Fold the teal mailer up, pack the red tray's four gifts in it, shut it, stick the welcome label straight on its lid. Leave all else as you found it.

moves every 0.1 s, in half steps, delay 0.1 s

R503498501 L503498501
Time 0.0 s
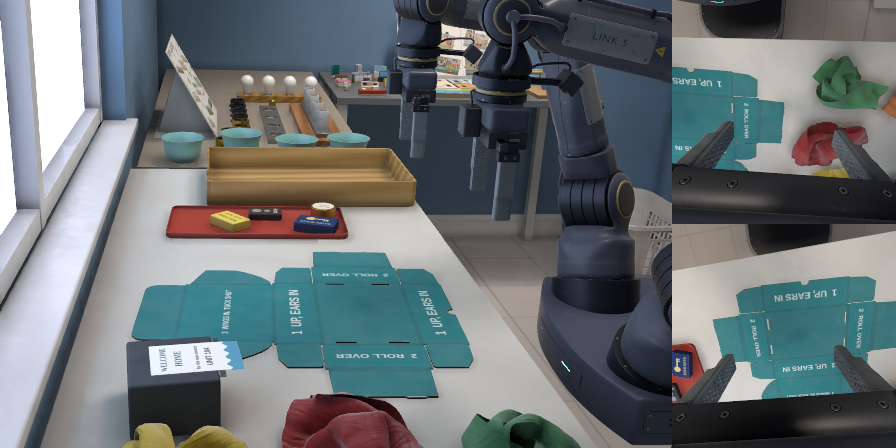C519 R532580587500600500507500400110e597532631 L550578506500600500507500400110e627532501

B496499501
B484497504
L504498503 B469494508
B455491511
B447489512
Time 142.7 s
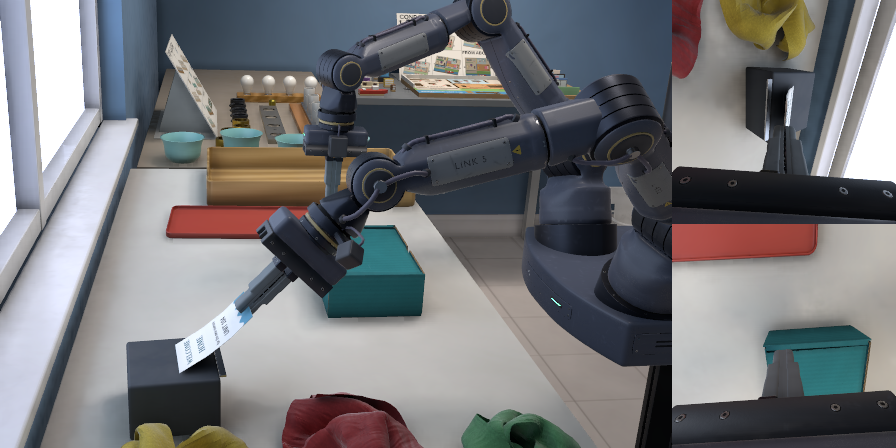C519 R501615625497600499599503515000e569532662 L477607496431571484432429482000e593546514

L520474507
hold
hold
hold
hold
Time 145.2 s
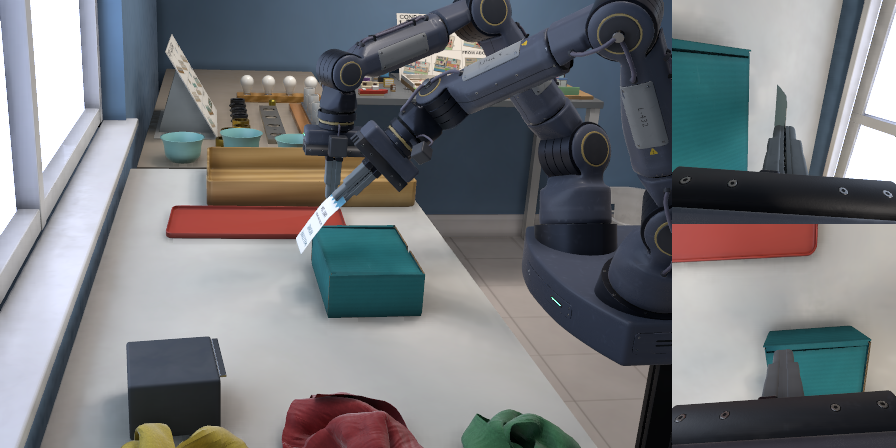C519 R501615625497600499599503515000e569532662 L505604590430570490430429489000e600522555

L569526532
L570536518
L559544508
R501500497 L547552506
R503502485 L532552505
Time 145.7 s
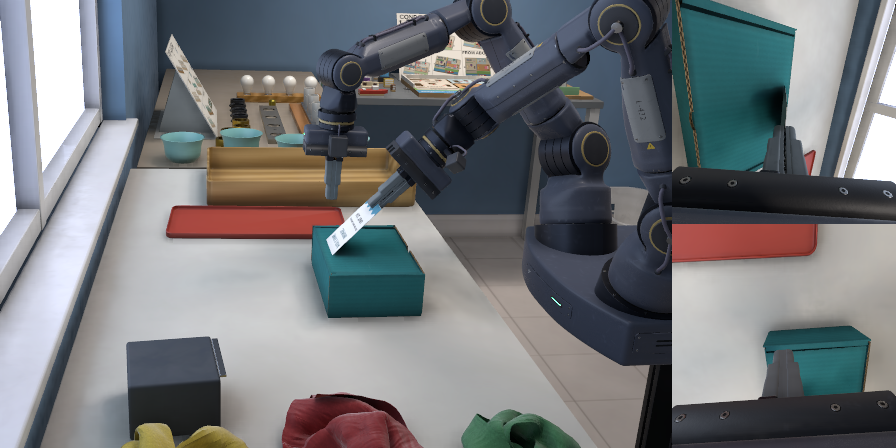C519 R501615625497600499599503515000e568533662 L521612597429570491431429489000e602521558

R505506465 L522544502e476512511
R509512435 L514538501
R511516413 L509530500
R513518401 L506518499
R514520398
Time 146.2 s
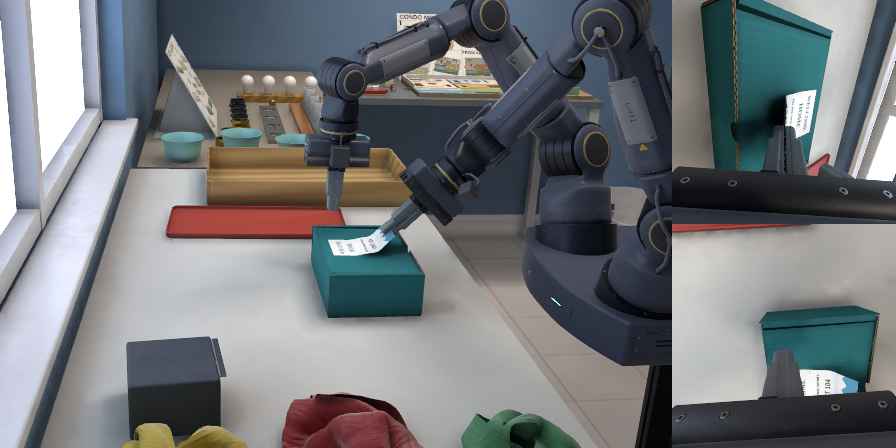C519 R503619608497600499599503515000e566536652 L525623598430571491430429490000e597523561

R513522417e492526438
R509522442e494522453
R506524469e492516474
R503526489500500500500
R502526499
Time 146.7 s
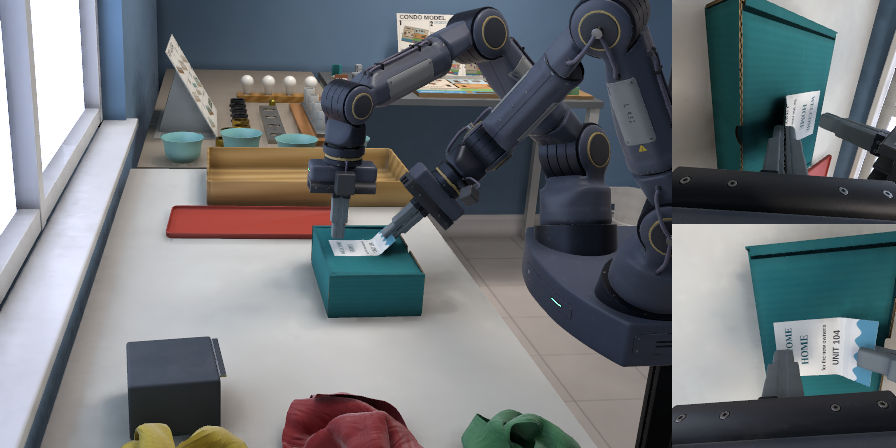C519 R504625594497600499599503515000e564541642 L525623597430571490430429489000e598523561

R503524501
L501498502
hold
R503506501 L501496502500500500500
hold
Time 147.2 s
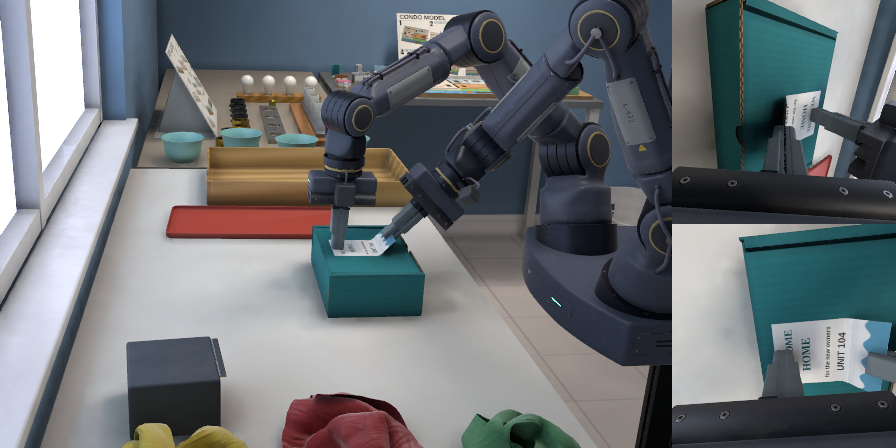C519 R504627594497600499599503515000e563542641 L525624597430571490430429489000e597523561

hold
L501496502500500500509
hold
hold
hold
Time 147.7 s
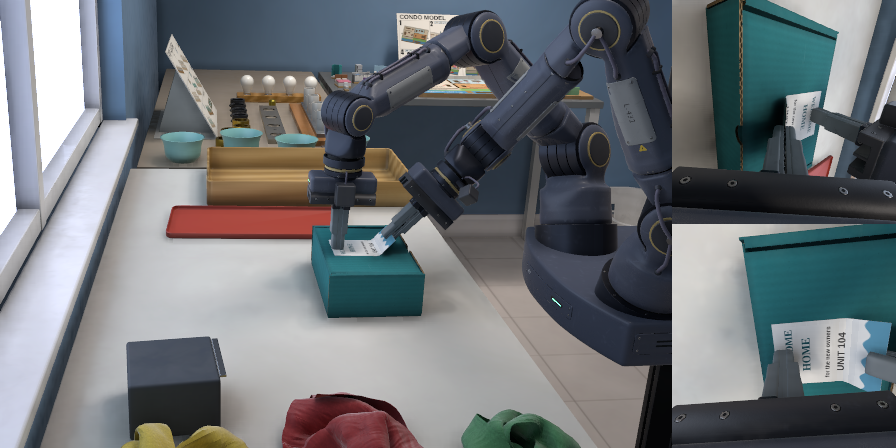C519 R504627594497600499599503515000e563542641 L525624597431571491429430489000e597523561

hold
hold
L506498503
L514496501
L526490501
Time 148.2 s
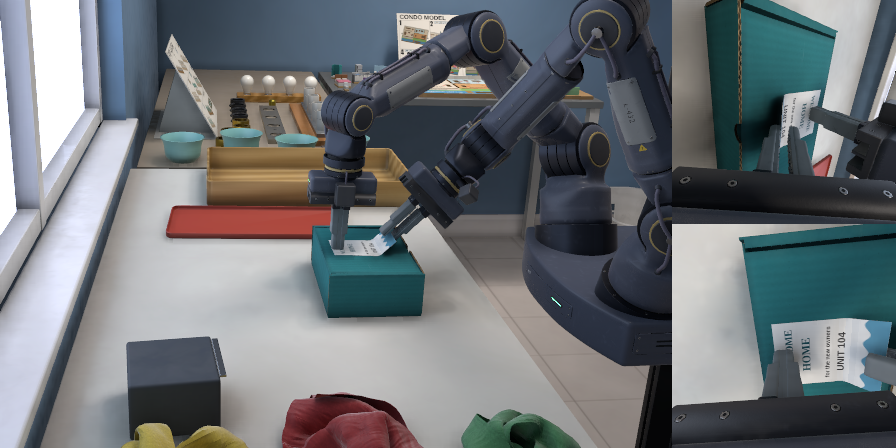C519 R504627594497600499599503515000e563542641 L526623598430571491430430489008e598523561

L540480494500500500505
R503504501 L547470482500500500512
R503494501 L547462457500494500500
R508486502 L540460436500488500530
R537482504 L530466419500478500500
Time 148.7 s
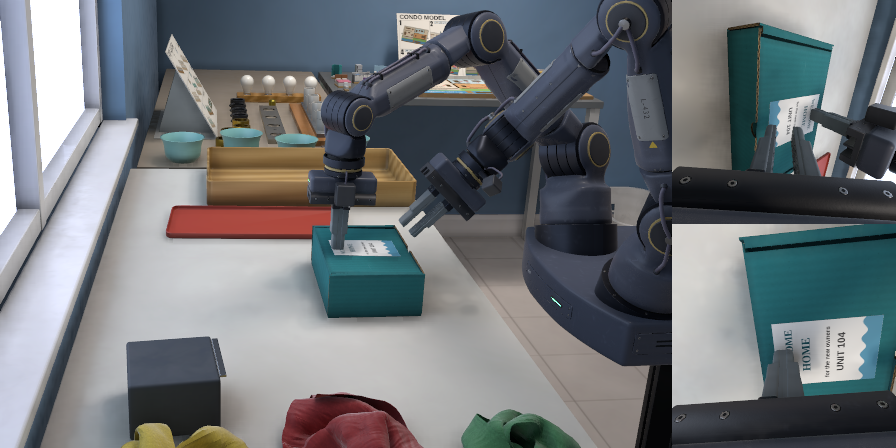C519 R505627594497600499599503515000e564541642 L537615590431571488430430487034e611518553

R562488509 L526472412498470501520
R553504509 L523480414500468500500
R527518508 L521482419500470500507
R508520502 L515488441500478500500
R503512501 L510492465498486501500
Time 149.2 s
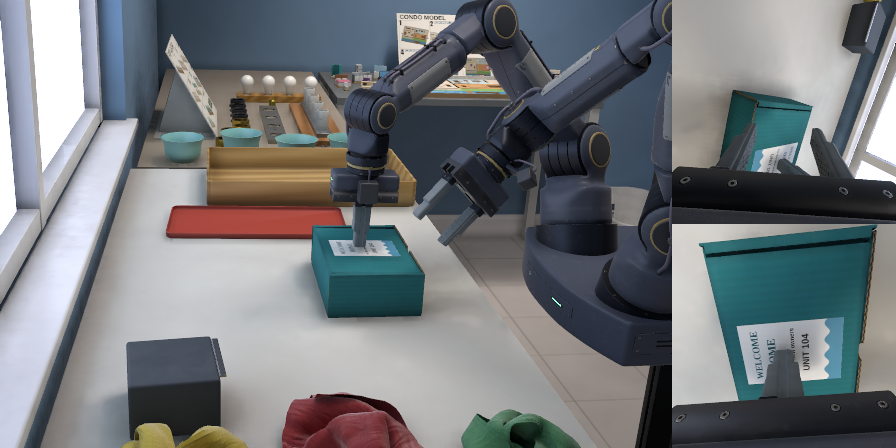C519 R514628596497600499599503515000e568536644 L542610570435571473435429471060e622517545

L505496484
R503504501 L502498495
R502496499
R505484502
R532480505
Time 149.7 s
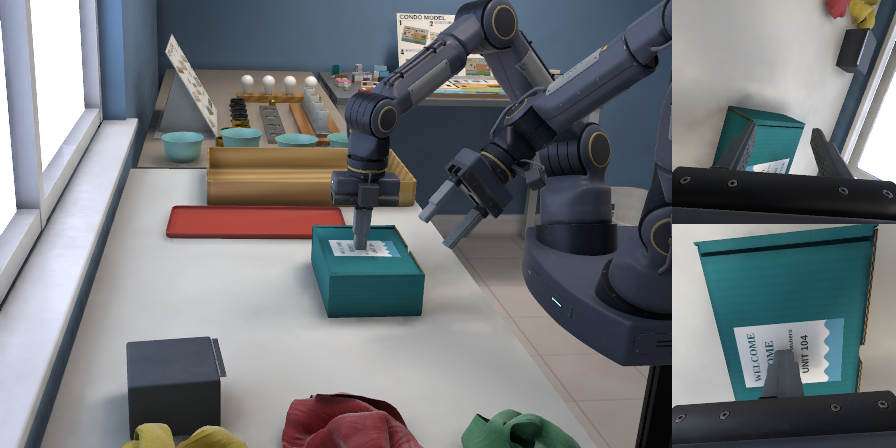C519 R514628595497600499599503515000e569536645 L542610567436571469437429469060e623517544

R560486510 L504498503500500500500
R555506508 L504498503
R526520506
R508520502
R503512501
